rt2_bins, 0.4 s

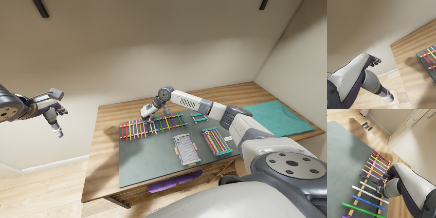R 558 -139 869, 2 1 -100, 25 97 1, 1, tips 15 35 125, 16 58 125, 6 44 74, -9 40 65, -21 39 59. L 546 201 1069, 0 0 -100, -100 0 0, 96, tips 15 12 123, 21 -106 124, 4 -106 125, -13 -107 122, -28 -104 102. Base. Camera 124 -34 1430, 64 -30 -71, -42 -91 0

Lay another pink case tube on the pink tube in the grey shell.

0 149 147 117 127 133 128 253 128 128 128 128 128 128 128 128 128 128 128 128 128 128 128 128 128 128 128 128 128 0 128 128 128 128 128 128 128 128 128 128 128 128 128 128 128 128 128 128
